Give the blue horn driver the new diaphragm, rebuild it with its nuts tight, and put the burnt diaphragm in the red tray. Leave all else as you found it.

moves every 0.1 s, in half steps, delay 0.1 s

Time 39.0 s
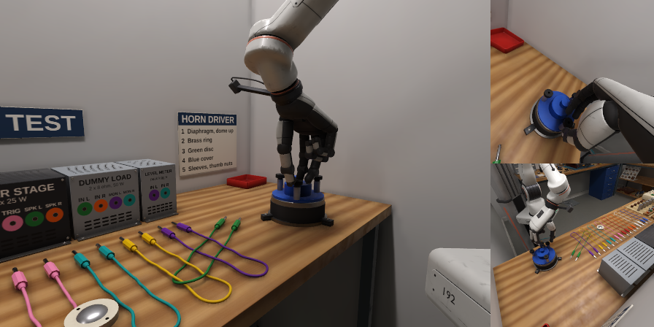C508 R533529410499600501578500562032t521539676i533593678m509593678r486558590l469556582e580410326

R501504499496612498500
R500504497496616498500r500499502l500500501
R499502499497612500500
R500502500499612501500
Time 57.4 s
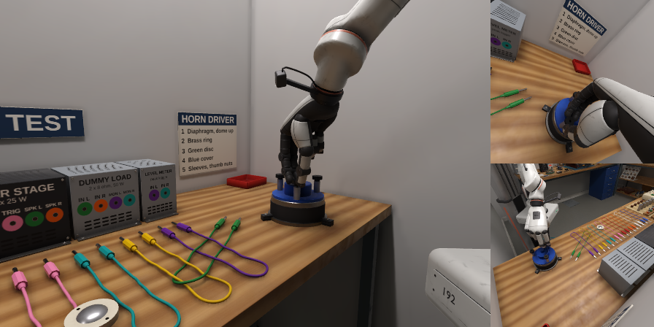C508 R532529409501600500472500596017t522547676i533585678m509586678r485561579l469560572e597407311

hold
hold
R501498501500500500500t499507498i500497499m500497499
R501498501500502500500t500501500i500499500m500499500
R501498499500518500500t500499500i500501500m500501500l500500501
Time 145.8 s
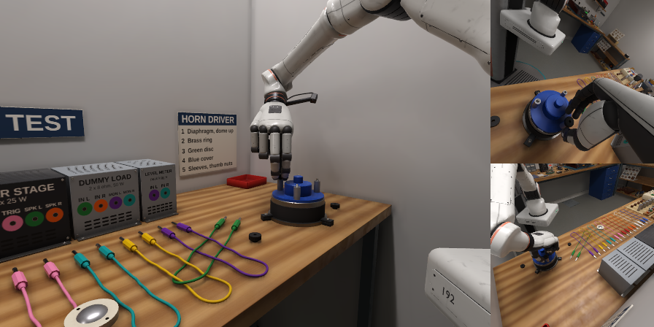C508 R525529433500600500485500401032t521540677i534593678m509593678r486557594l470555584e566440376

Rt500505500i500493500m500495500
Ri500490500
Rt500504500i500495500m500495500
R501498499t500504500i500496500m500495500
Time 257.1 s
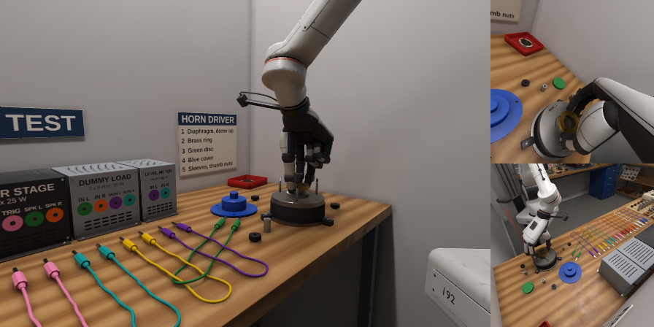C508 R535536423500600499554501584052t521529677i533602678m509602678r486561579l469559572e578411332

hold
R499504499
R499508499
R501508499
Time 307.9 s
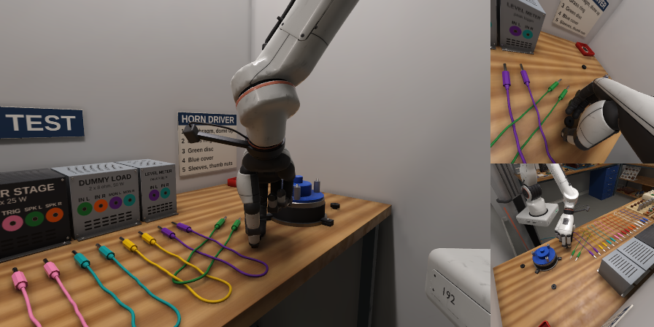C508 R507553384500600500509500600032t521540677i533593678m509593678r486557594l469556584e571411324

Rt500506500i500495500m500494500
hold
Rt500506500i500495500m500494500
Rt500506500i500495500m500495500
Rt500502499i500499500m500498499
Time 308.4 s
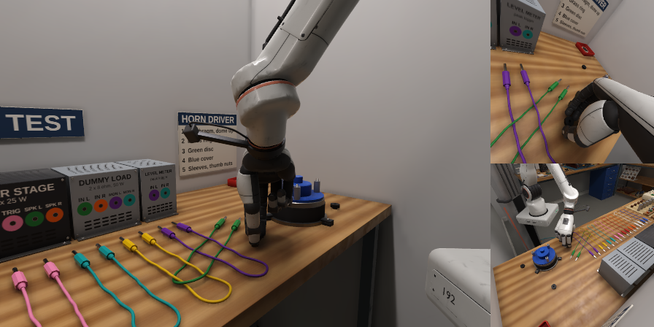C508 R507553384500600500509500600022t521545677i533588678m509587679r486557594l469556584e571411324

Rt500505498i500499499m500497498r500500499l501500499
Rt501509497i499497499m500496498r500500496l501500496
Rt501510497i499496499m500495498
R500490500r500500496l501501496
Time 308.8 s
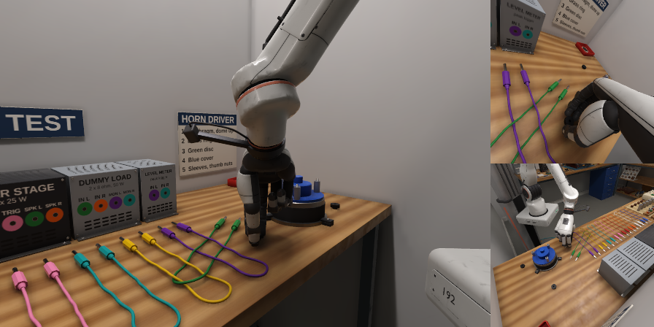C508 R507553384500600500509500600019t522546677i534587678m509586678r486557593l470556584e571411324

R500476500t500509498i500495499m500494498r500500496l501501496
R500452500500498500500r500500496
R503432503500496500500i499495498r500501496l500501497
R510414510500492500500m499495498r500501496l500501497
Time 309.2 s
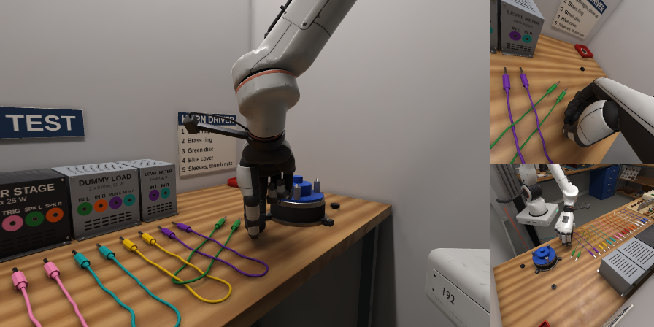C508 R506548384500600500508500600018t522547676i534586678m509586678r486557586l470557578e575410322

R518406522500488500500
R529414536499486499500i500497499r499501496l500501497
R540426548499484499500
R554444559500484500500
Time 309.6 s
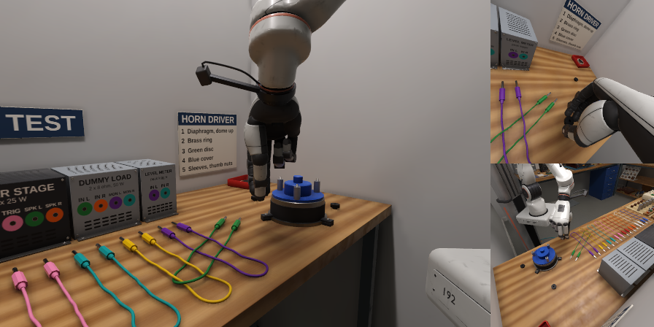C508 R510529388500600500500500600018t522547677i533586678m509585678r486558582l470558574e591407316

R566466567500484500500i499496499r500502499l500501499
R569486564501486499500
R568498557503488500500
R557514543503492500500r499502499
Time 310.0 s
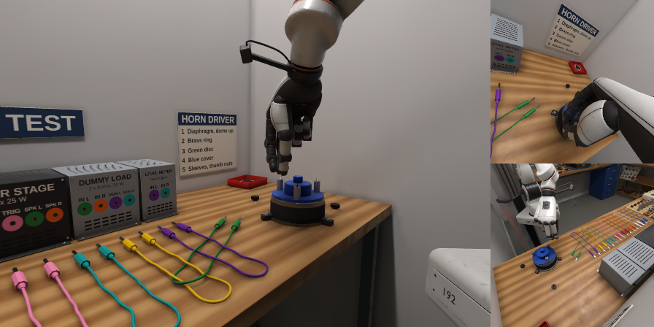C508 R523521402500600499488501599017t522547677i534586678m509585678r486560580l469560572e600407309

R540524528501494499500
R521530513
R507528504
R500516500
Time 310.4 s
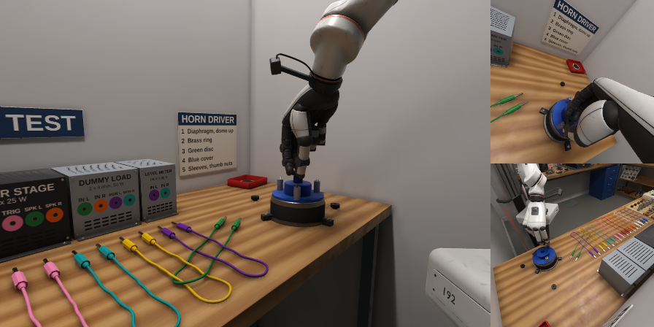C508 R532525409500600499482501598017t522547677i534586678m509585678r485561579l469560572e599407309

hold
hold
R499502499500498500500
R499504499500496500500
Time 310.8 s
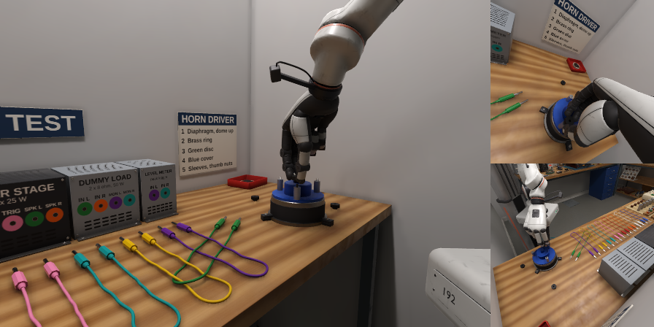C508 R532527409500600500483500599017t522547677i534586678m509585678r485561579l469560572e598407310

R500508500t499509497
R501510499
R501508499
hold
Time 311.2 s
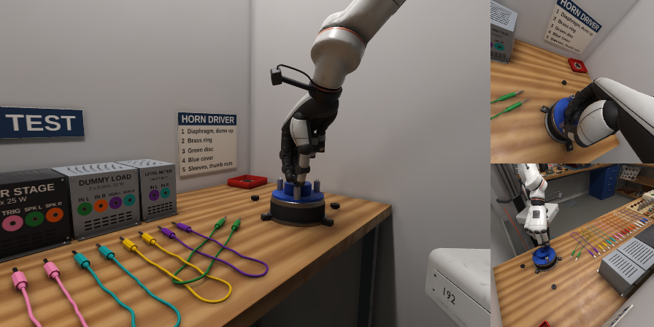C508 R532528409500600500481500598017t521547676i534586678m509586678r485561579l469560572e597407311

R500500500
hold
R499500499500504500500t500510498
R499500499499526499500t500511497i499495498m500494497
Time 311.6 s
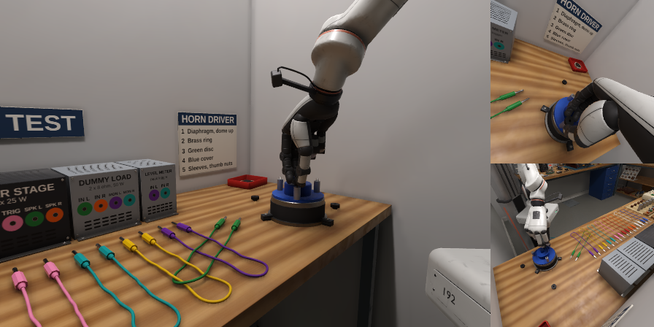C508 R532529409500600500481500598017t521547676i534586678m508586678r485561579l469560572e597407311

R500498500499552499500
R500500500500564500500t501511497i499495499
R499500501501576499500t502511497
R499498501500588497500m500494498
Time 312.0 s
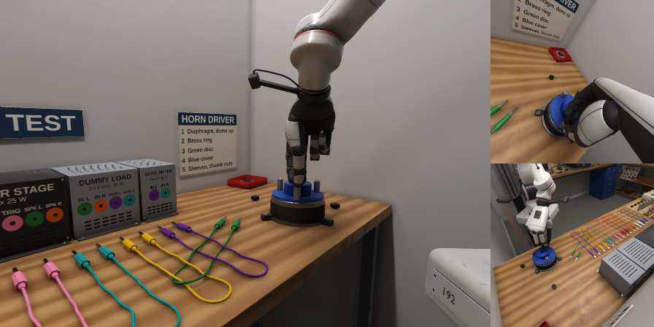C508 R532529409499600499520501598017t520548676i534586678m509586678r485561579l469560572e593407315

R499500501500600497500
R499500501499608499500
R500500503499610499500
R501500501499612499500
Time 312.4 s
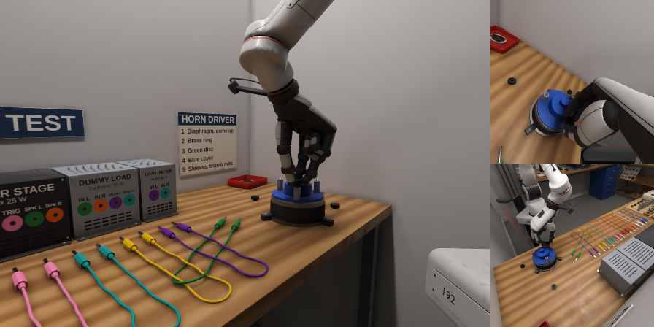C508 R532529409499600500583501556017t520547676i534585678m509585678r485561579l469560572e578410328

R501500501499610499500
R501500501497612500500
R501500501497610500500
R503502500497612500500
